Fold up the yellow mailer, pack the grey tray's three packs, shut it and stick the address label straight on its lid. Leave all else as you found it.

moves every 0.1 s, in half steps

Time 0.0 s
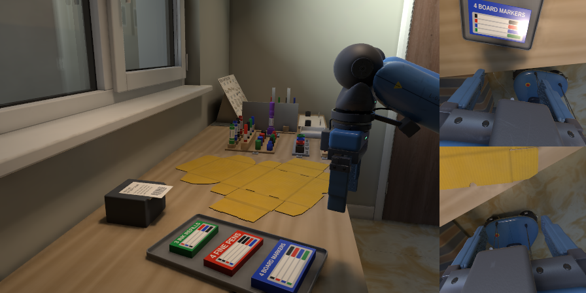C516 R606567504500600500552500585094e680529481 L555567398500600500552500585094e630533383

hold
B501499500
B504498500
B509496500
B514494500
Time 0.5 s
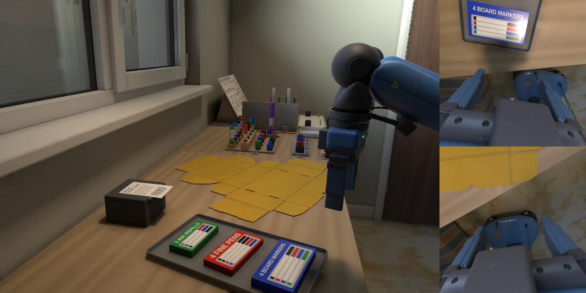C516 R606566505500600500552500585094e679529483 L554566399500600500552500585094e629533385

B518491499
B522489499
L499500503 B525488500
B528487500
B530486499
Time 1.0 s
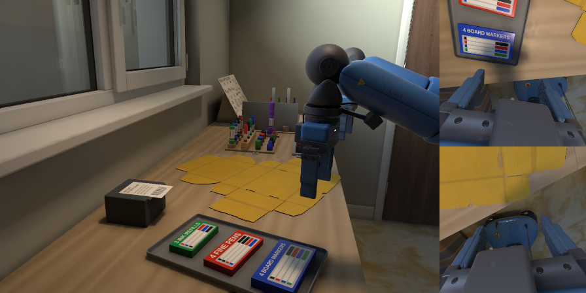C516 R597567519500600500552500585094e671529494 L546566413500600500552500585094e621533396

B532484499
B534484499
B535483499
B535483499
B535483500
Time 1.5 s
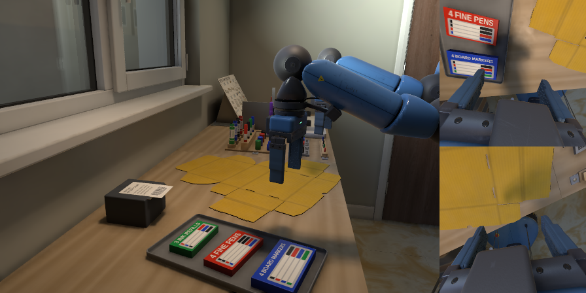C516 R587567536500600500553500585094e660529512 L535567429500600500553500585094e610533414

R502498499 B535484500
B533484499
B531485499
B529486500
B527487500
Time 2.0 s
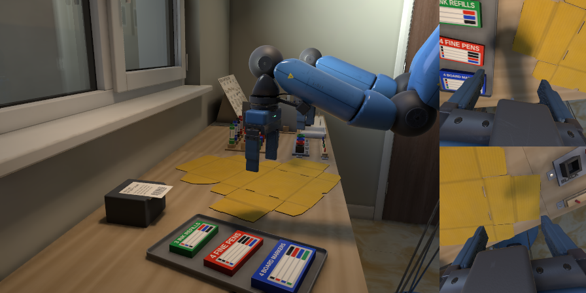C516 R576567553500600500553500585094e650529529 L524567446500600500553500585094e599533431

B523489499
B519491499
B515493500
B511494500
B507496500
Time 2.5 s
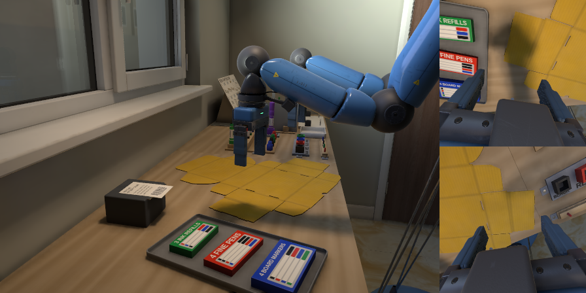C516 R570567563500600500553500585094e644529538 L518567456500600500553500585094e593533441

hold
hold
hold
hold
hold
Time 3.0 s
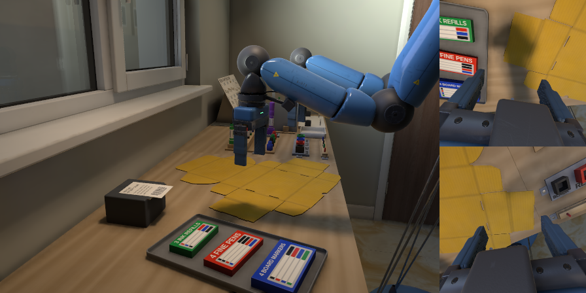C516 R570566562500600500553500585094e644529539 L518567456500600500553500585094e593533441

hold
R484506482500470500497 L474508538500502500472
R468510461500440500500 L447516574500506500460
R461510453500430500500 L436520585500508500460
R463512452500430500500 L436522585500506500460
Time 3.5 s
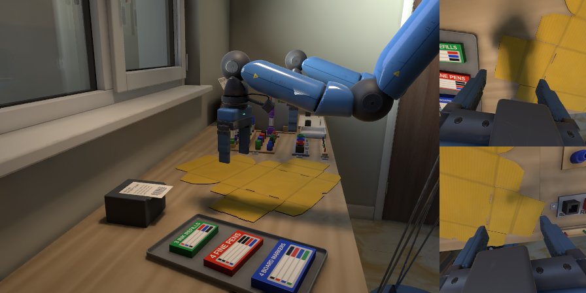C516 R565568556500600500520500598091e640528537 L509570469500600500556500583087e584528447

R463512452500430500494 L437522587500506500460
R464510454500430500491 L441528582501506502460
R465510456498430501500 L455552564501504502460
R464512454498430501500 L473570540501504502460
R464514454500430500500 L487550517501502502470
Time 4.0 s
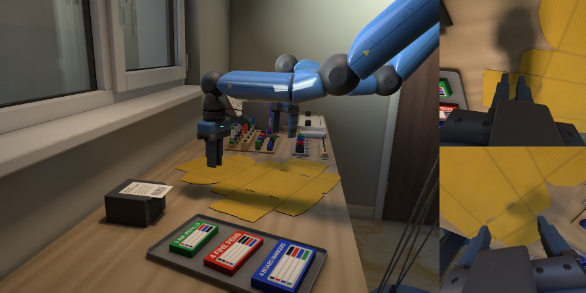C516 R554572542500600500448500586082e633524533 L495583488501600499560500580008e569515458

R465522456500432500496
R471546462498444501500
R481566474499460503500 L502500499
R491548486501480502500
hold
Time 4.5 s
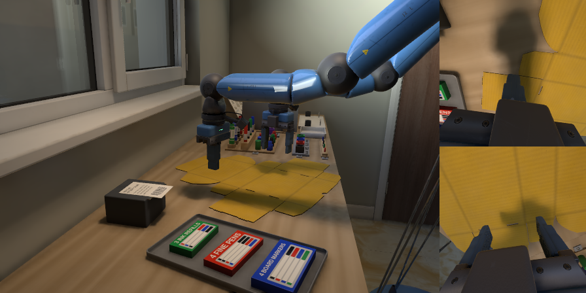C516 R548584534500600500420500560078e627520529 L495584488500600500560500580000e568514458

hold
hold
hold
hold
R500504500 L500504500
R500518500e500518500 L500516500e498516501
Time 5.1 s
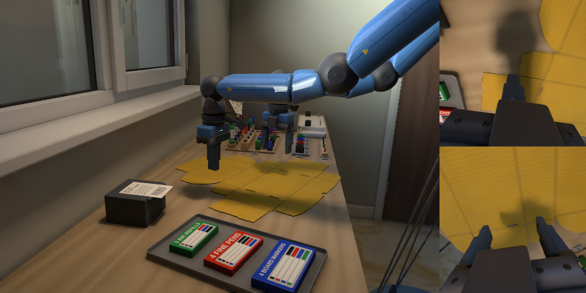C516 R548584534500600500420500560078e628520529 L495585488500600500560500580000e568514458

R500532500e500536500 L500532500e500534500
R500540500e501544502 L500540500e500544500
R500536500e500540500 L498536501e500540500
R500526500e501530502 L500524500e500528500
hold
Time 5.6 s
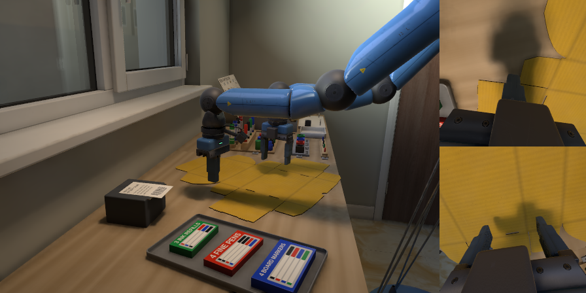C516 R548593535500600500420500560078e628530529 L495594488500600500560500580000e568524458

L502500499
hold
hold
hold
R503536501500498500500 L500516500
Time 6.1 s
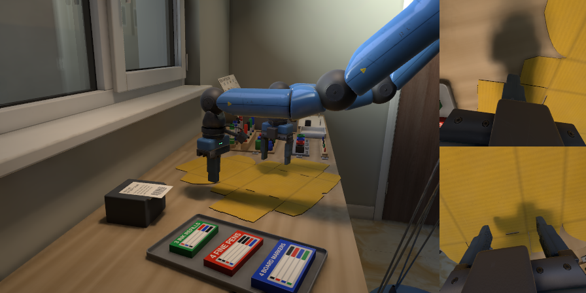C516 R548594535500600500420500560078e627530529 L495594488500600500560500580000e568524458

R503566501498498501500 L501532502
R503556501 L501538502
R500532500 L500534500
R500522500500500500500 L502520499
R500520500
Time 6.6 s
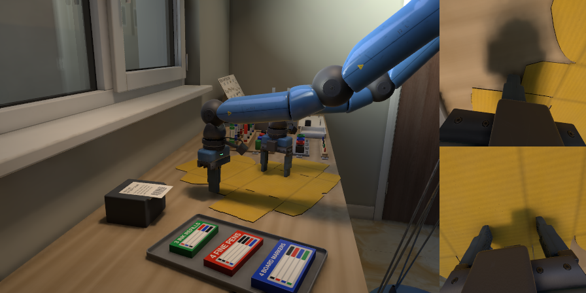C516 R548605535500600500420500559078e626528530 L495602488500600500560500580000e566522459

hold
R502522499
hold
hold
hold
hold
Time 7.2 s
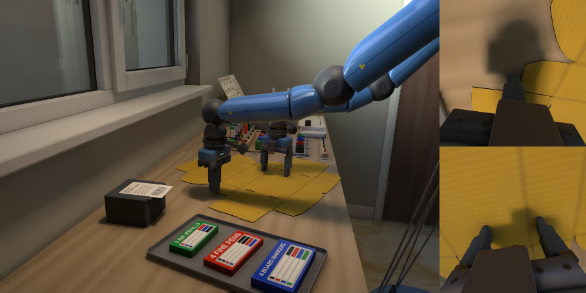C516 R548605535500600500420500559078e625528530 L496602488500600500560500580000e566522459

L494506502
L491506501
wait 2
L498504501
hold
R502520499 L497510502
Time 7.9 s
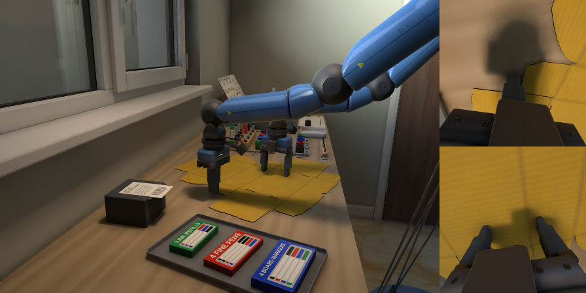C516 R548605535500600500420500559078e625528530 L495602488500600500560500580000e566521459

L500524504
R500518500 L503528508501500497500
L504518510
L503508512500500500500
L507508515
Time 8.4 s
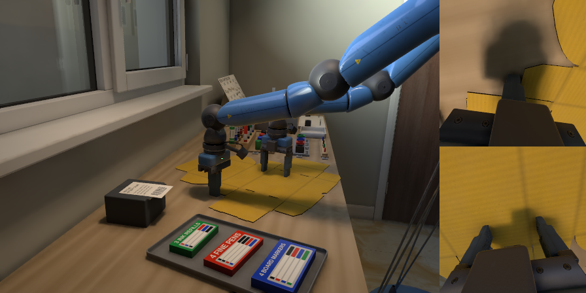C516 R548605535500600500420500559078e625528530 L496605489500600500559500580000e564519461

L507506515504500495500
L505502511512500490500
L504498510526502486500
L504492510544504487500
L505488508556504491500
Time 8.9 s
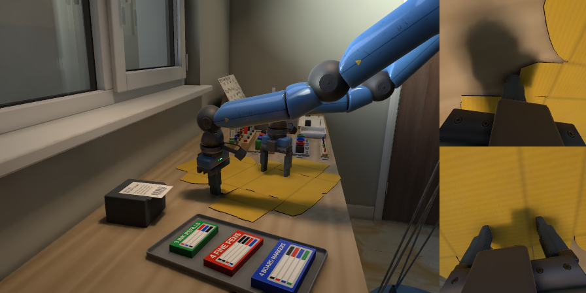C516 R548605535500600500420500560078e625528530 L496604491507598518560481578000e563519456

L507484512561506495500
L510480515561510495500
L513478520557512497500
L517474527543512494500
L525474532518508484500
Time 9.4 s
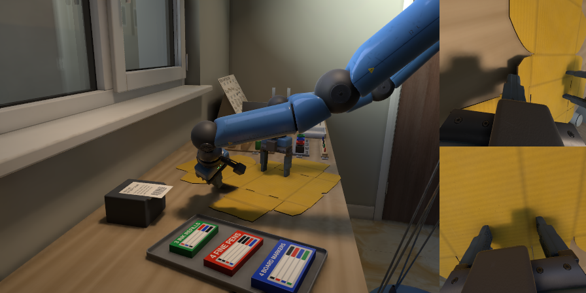C516 R548605535500600500420500560078e625528530 L498597494513577563564445554000e563522445

L530476540493504478500
L537484548470498483500
L541494550456496490500
L531496542448496497500
L526502538448496504500
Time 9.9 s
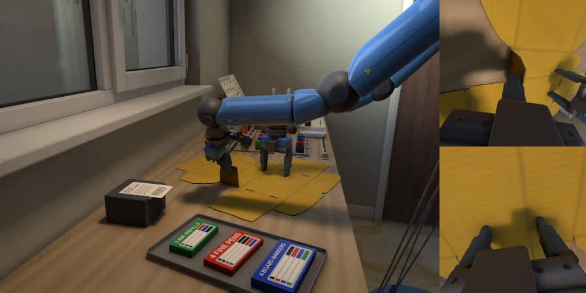C516 R548605535500600500420500560078e625528530 L507592504521589540557455569000e568524455

L527512540457498511500
L527522540467500516500
L525530536475500516500
L520536532480500513500
L515542524482500513500
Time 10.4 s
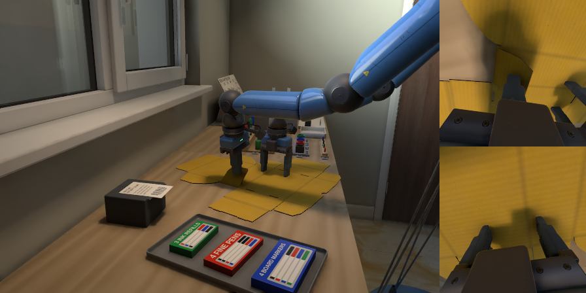C516 R548605535500600500420500560078e625528530 L514598514509599511559486579000e576526466

L512524511484502512500
L518470491488508507500
L531436474493522507500
L558452457496548505500
L578480448498570501500
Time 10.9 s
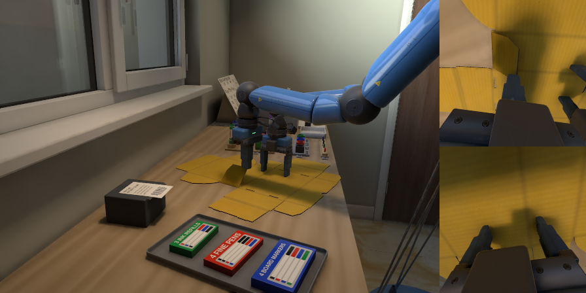C516 R548605535500600500420500560078e625528530 L523591510500600501574500567000e587535463

L588498445499580498500
L588504445499582498500
L591506445499582498500
L591506445499582498500
L589508446499580498500
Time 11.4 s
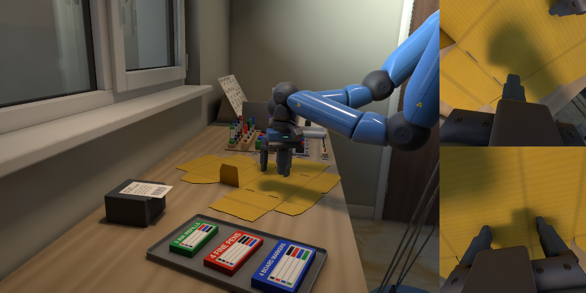C516 R548605535500600500420500560078e625528530 L548590495499600500600501498000e610547447

L588516449499574498500
L586526453499564498500
L585536456499552498500
L583548459501540497500
L568546469501526497500
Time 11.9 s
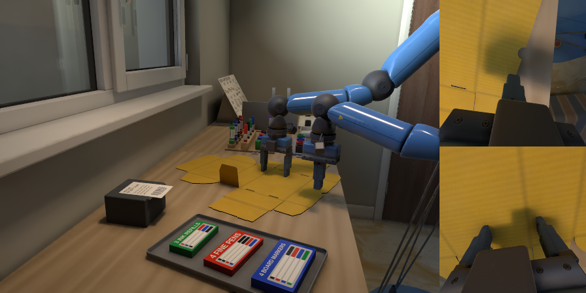C516 R548605535500600500420500560078e625528530 L573598482500600500583500445000e632550430

L534526486499512498500
hold
hold
hold
hold
hold
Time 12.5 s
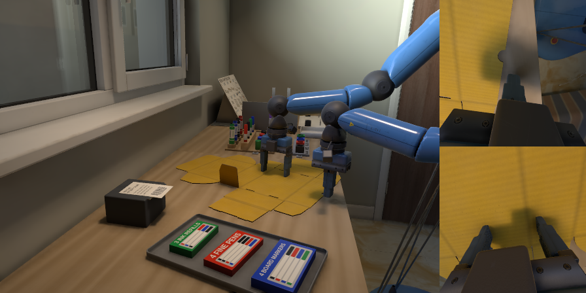C516 R548605535500600500420500560078e625528530 L577601480500600500580500440000e635549427

L498500501
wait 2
L498520504
L497536507500502500500
L491526508
L486508509
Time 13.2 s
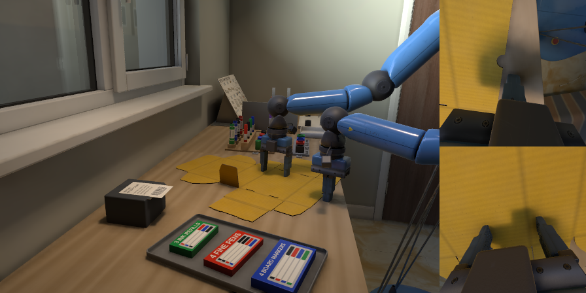C516 R548605535500600500420500560078e625528530 L577605481501600500580499440000e635549427

L483506511
L481504512504500502500
L483502511509500511500
L492496505514500519500
L492492505524500530500
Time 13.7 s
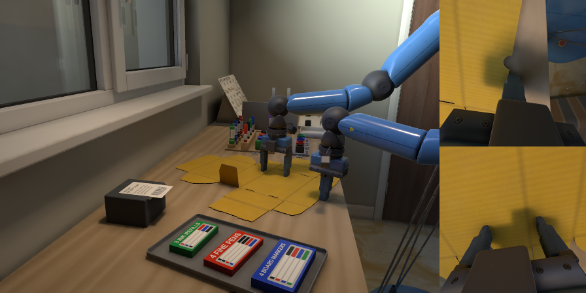C516 R548605535500600500420500560078e625528530 L575605482494600505579508440000e637549425

R503518498 L492486505529500538500
L491478508531500542500
L488472510532500539500
L482468513530500536500
L478464518526500533500
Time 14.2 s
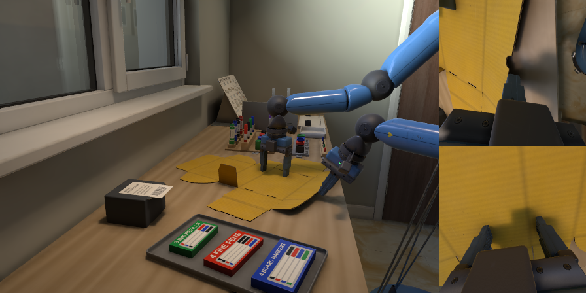C516 R548605535500600500420500560077e625528530 L574600483463588529571547447000e652543409

L469462526518500524500
L459464533509500511500
R505518497 L452472540499502491500
L448482542490504476500
L448498542486504466500
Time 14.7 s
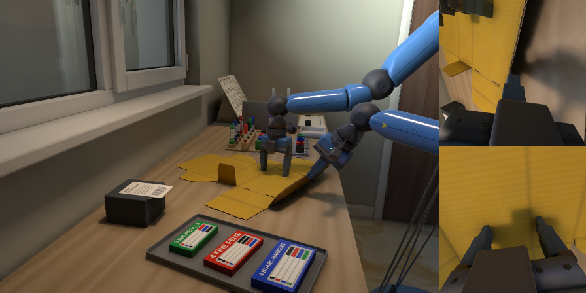C516 R548605535500600500419500559076e624527530 L564589490458584535567555450000e647546416

L452514540485506462500
L452518537489506464500
L453516534494504471500
L458526531493504478500
L466532521493502485500
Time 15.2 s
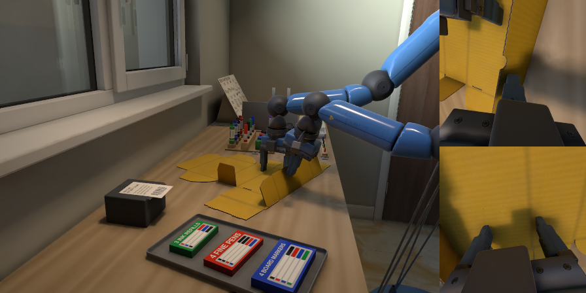C516 R548605535500600500419500559077e625528530 L553592499482594529576532443000e625550436

L504518491500498500500
L542500457505496516500
L558494435505496523500
L550498429504496521500
L519512424499496517500
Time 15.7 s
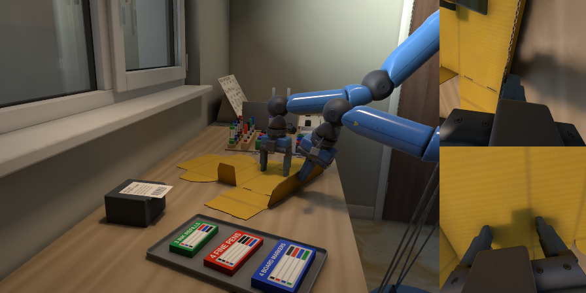C516 R548605535500600500419500559077e625528530 L561593489472591531573541446000e641548424

L484528422495496510500
L459534427494496506500
L443530432
L434526440
L434524447
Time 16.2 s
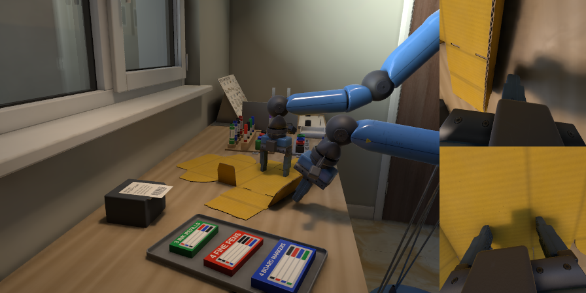C516 R548605535500600500419500559077e625528530 L550601469466590528572544446000e646548428

L458516467
hold
L498500501498500501500
hold
L493500504
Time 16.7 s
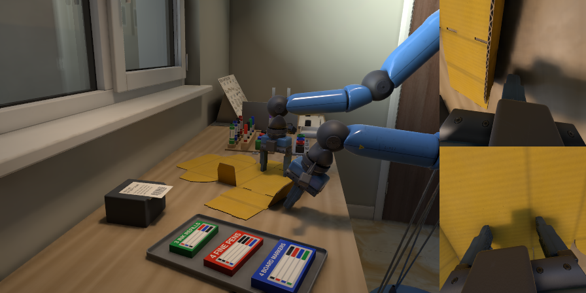C516 R548605535500600500419500559077e625528530 L545602465465590527572544446000e643548430

L465492515498504501500
L438482529498506501500
L440482540
L457486548
L473490559
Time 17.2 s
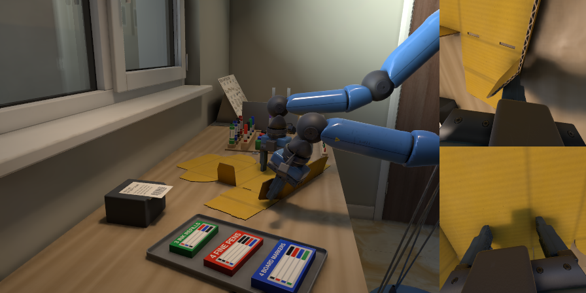C516 R548605535500600500420500560077e625528530 L534599474465590527570544443000e630550433

L488492567502502499500
L507494564506504494500
L525496558511506491500
L540502548512508490500
L552510538512508490500
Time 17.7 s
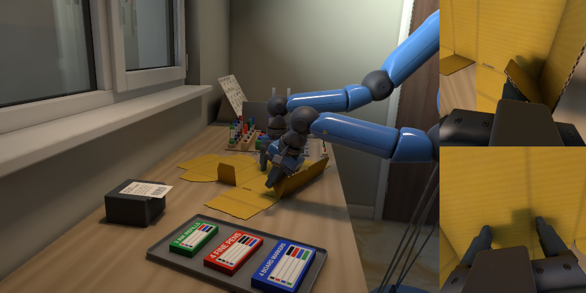C516 R548605535500600500420500559077e625528530 L536597488470590533570544443000e626550435

L558518520512508490500
L557520509511506491500
L548514517508504495500
L537504533
L528490541501502497500
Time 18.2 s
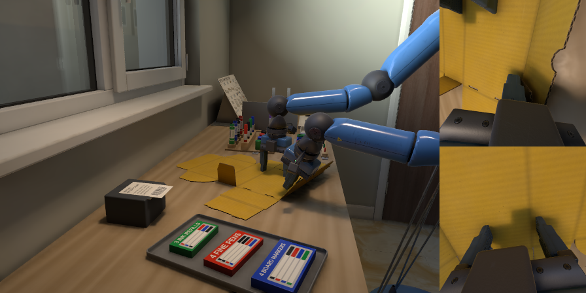C516 R548605535500600500419500559077e625528530 L552600496478588543569545444000e633550431

L518482540498500497512
L491486531485498495500
R506512498500502500479 L470494524473496491527
R518484505501504502500 L460498518469494489500
R532448513502508503461 L462500515469494489535
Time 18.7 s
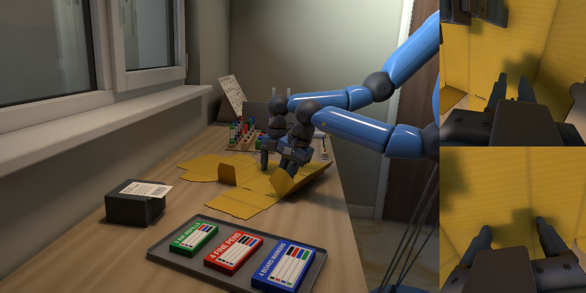C516 R549604535500600500420500560076e628530530 L549598504483595527573530439027e621550439

R549440526505508508500 L465502508469496489500
R578462541511504514500 L462508500471496488500
R596484551515502516473 L459516491476498484527
R598492554516500518500 L456524483479498482500
R600494553516500518482 L466526484486500485500
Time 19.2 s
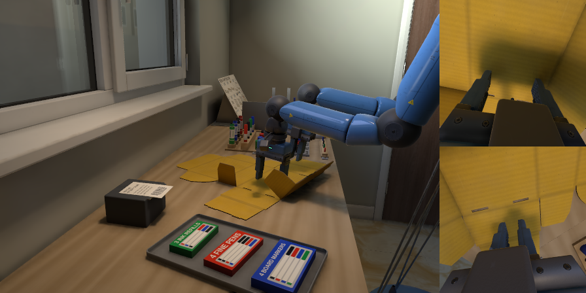C516 R569594546486599510423483562020e656545530 L538601503496600502578504437078e603544453

R602496549516500518500 L485524491495500492500
R603500525515500516494 L498520497499500498500
R600508487514500515500 L502520499
R594518455511500514500 L503520498
R588524440510500512500 L503520498
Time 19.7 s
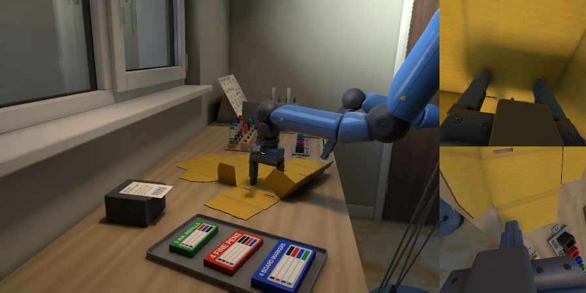C516 R597596548471593522428464559000e692549525 L535605502499600500578500437077e599543455

R553526434509500511500
R498526430507500507500
R456524438
R439518456500500500500
R452510476
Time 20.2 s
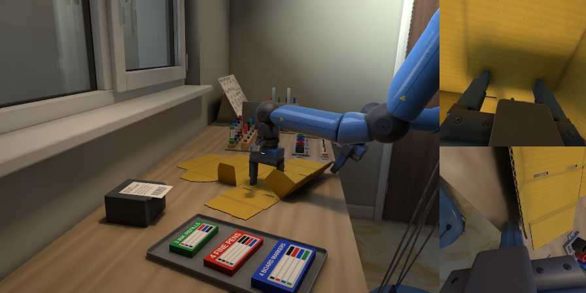C516 R596602531466590528430456556000e695549527 L535605502500600500578500437077e599543455

R476504492
hold
hold
hold
hold
hold
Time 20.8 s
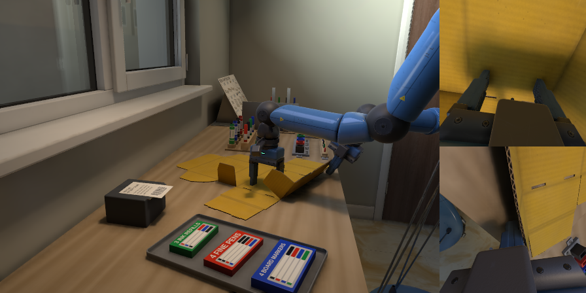C516 R593602530466590527430456556000e692549527 L535605502500600500578500437077e599543455

R496502500
hold
hold
hold
R488490515508502509500
R475480528515502516500
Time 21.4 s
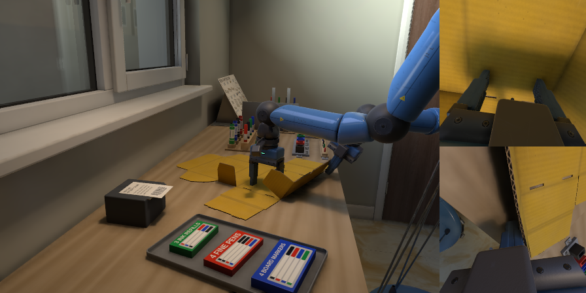C516 R592601531463588530432453556000e692549527 L535605502500600500578500437077e599543455

R461480532510502512500
R449484528
R436486514
R431488499
R435490479495496503500
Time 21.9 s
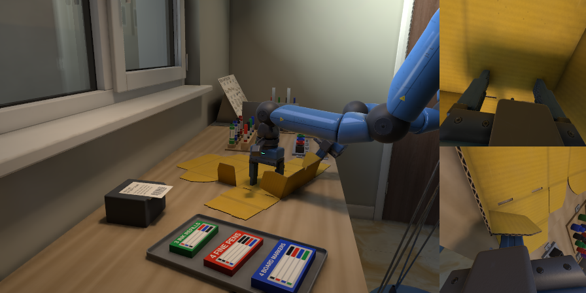C516 R580597536459585534435447554000e681550525 L535605502500600500578500437077e599543455

R446494463491492508500
R460502452488490510500
R470510441488490510500
R488520439489490509500
R499526442491492508500
